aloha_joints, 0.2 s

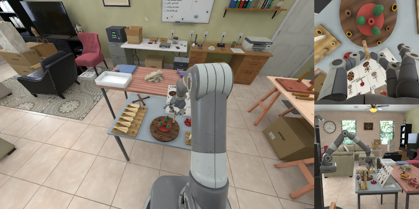R joints -6 31 -7 101 -3 51 -64, 636 21 177, 9 6 -99, 72 68 10, 13, tips 0 -17 174, 30 95 176, 0 19 177, -30 104 173. Torso joints 750. Base. Head 1 44. Camera 21 158 862, 72 1 -70, 2 -100 0
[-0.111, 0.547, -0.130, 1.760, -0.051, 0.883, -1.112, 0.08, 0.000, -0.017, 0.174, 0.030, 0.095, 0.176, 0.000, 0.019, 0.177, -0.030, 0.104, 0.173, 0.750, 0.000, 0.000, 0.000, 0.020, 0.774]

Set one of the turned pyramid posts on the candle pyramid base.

[-0.111, 0.550, -0.130, 1.761, -0.054, 0.887, -1.111, 0.08, 0.000, -0.018, 0.174, 0.030, 0.095, 0.177, 0.000, 0.018, 0.178, -0.030, 0.104, 0.173, 0.749, 0.000, 0.000, 0.000, 0.020, 0.774]
